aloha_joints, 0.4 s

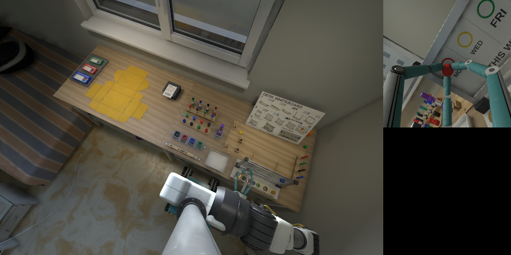R joints 9 55 -106 98 -86 -101 -44, 291 -249 167, 100 -2 3, 3 -3 -100, 19, tips 0 -15 199, 14 8 199, -14 9 199. Torso joints 500. Base. Camera 22 14 1253, 33 16 -93, 42 -91 0
[0.164, 0.962, -1.843, 1.707, -1.503, -1.755, -0.767, 0.11, 0.000, -0.015, 0.199, 0.014, 0.008, 0.199, -0.014, 0.009, 0.199, 0.500, 0.000, 0.000, 0.000]

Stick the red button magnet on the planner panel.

[0.199, 0.969, -1.815, 1.709, -1.478, -1.701, -0.761, 0.02, 0.000, 0.000, 0.193, -0.008, -0.004, 0.190, 0.006, -0.003, 0.191, 0.500, 0.000, 0.000, 0.000]
